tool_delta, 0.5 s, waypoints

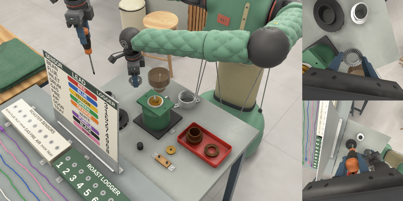R -259 586 866, 0 100 -1, 17 1 99, 29. L -113 865 949, 0 100 0, -5 0 100, 56. Camera 989, -4 72 69, 100 5 0

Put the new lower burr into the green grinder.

R501501499500500500495 L437387434500499500490
